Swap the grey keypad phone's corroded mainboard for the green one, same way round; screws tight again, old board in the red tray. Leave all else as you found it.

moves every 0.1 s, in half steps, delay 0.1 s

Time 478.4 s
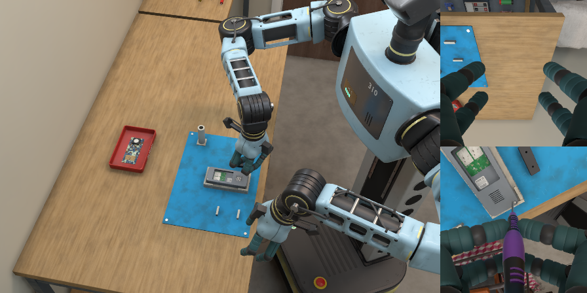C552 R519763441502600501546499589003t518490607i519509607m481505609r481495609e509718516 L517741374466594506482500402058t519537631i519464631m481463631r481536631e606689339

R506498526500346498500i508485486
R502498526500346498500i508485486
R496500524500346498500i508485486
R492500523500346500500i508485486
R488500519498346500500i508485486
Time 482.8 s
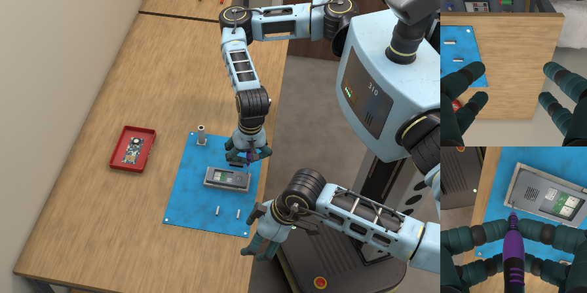C552 R516766447499600501400499505003t518490607i519509607m481505609r481495609e509716522 L517741374466594506482500402058t519537631i519464631m481463631r481536631e606689339

R524504494502660500500i508485486
R521504490502660500500i508485486
R519504484502658500500i508485486
R515504483500658500500i508485486
R508504479500658500500t500510493i508485486
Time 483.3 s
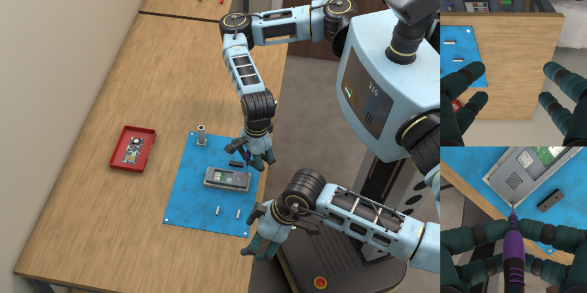C552 R520766444500600502459498591003t518490607i519509607m481505609r481495609e509719519 L517741374466594506482500402058t519537631i519464631m481463631r481536631e606689339

R504504480500660500500i508485486
R498504478500660500500i508485486
R492504481500660500500i508485486
R488504481500660500500i508485486
R485504485500660498500i508485486
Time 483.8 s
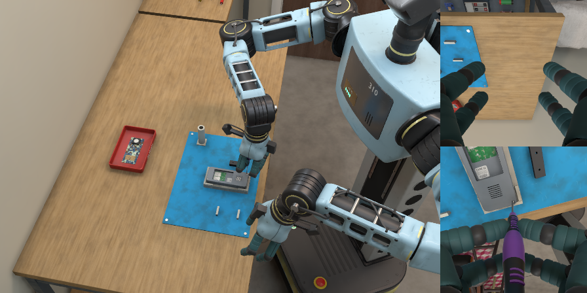C552 R519766440501600500563499578003t518490607i519509607m481505609r481495609e510722515 L517741374466594506482500402058t519537631i519464631m481463631r481536631e606689339

R481504490500658500500i508485486
R479506494500658500500i508485486
R478506500500658500500i508485486
R476504506498660500500i508485486e503512508
R477504510498660500500i508485486e499500514
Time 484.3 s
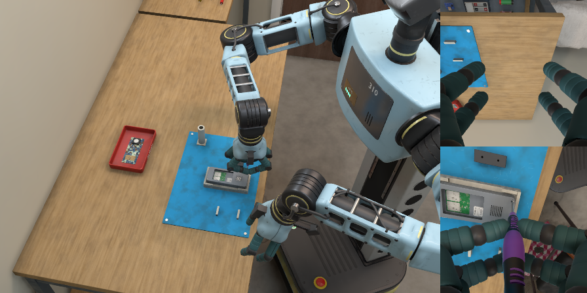C552 R515766438501600499598499480003t518490607i519509607m481505609r481495609e511724514 L517741374466594506482500402058t519537631i519464631m481463631r481536631e606689339

R479504516498660500500i508485486e500500518
R483504518500652500500i508485486
R489506515500610500500i508485486
R495506510500564500500i508485486
Ri508485486
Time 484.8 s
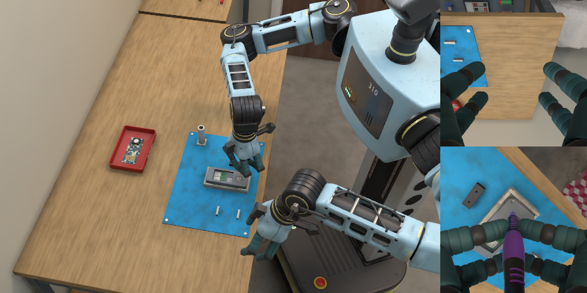C552 R512766440500600498546499411003t518490607i519509607m481505609r481495609e511725516 L517741374466594506482500402058t519537631i519464631m481463631r481536631e606689339

Ri508485486
Ri508485486
Ri508485486
Ri508485486
Ri508485486
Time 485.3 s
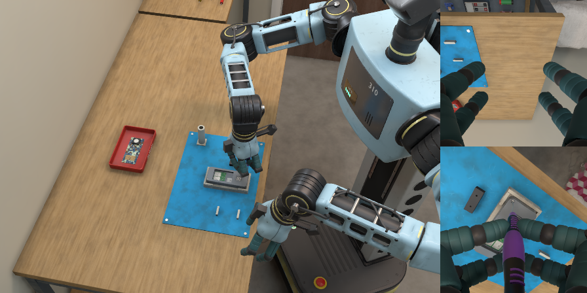C552 R512766440500600498542499409003t518490607i519509607m481505609r481495609e511725517 L517741374466594506482500402058t519537631i519464631m481463631r481536631e606689339

R500504502i508485486
R500500502i508485486
R500498502i508485486
R498498502i508485486
R496498504i508485486
R492498505i508485486
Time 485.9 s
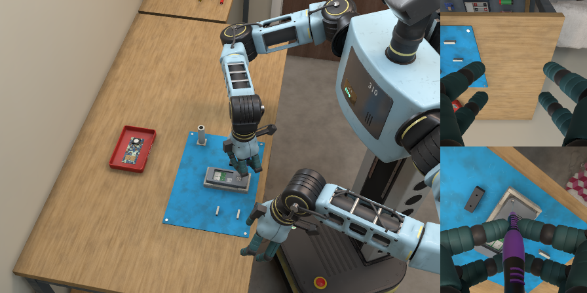C552 R512766440500600498542499409003t518490607i519509607m481505609r481495609e511725517 L517741374466594506482500402058t519537631i519464631m481463631r481536631e606689339

R490498505i508485486
R492494503i508485486
R496492502500494502500i508485486
R500494500500482502500i508485486
R504496498500456500500i508485486
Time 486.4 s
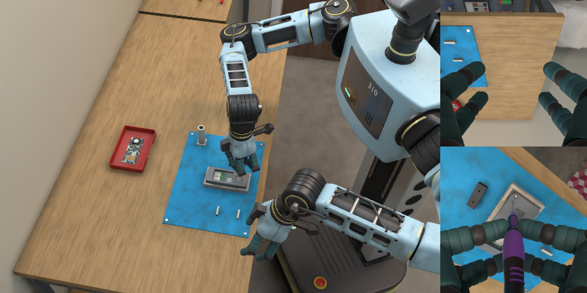C552 R510765441499600498544499410003t518490607i519509607m481505609r481495609e510724517 L517741374466594506482500402058t519537631i519464631m481463631r481536631e606689339

R509496491500418500500i508485486
R515496489500382500500i508485486
R521496490500360500500i508485486
R525494492500350500500i508485486
R526494498500346498500i508485486
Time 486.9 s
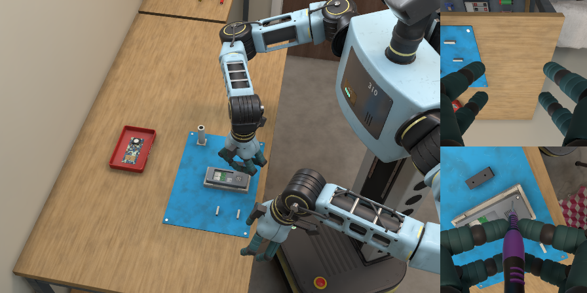C552 R512764439500600498590499456003t518490607i519509607m481505609r481495609e510722515 L517741374466594506482500402058t519537631i519464631m481463631r481536631e606689339

R528494501500346498500i508485486
R527494506498346498500i508485486
R525496512498346498500i508485486
R522496516500346500500i508485486
R518496520500346500500i508485486
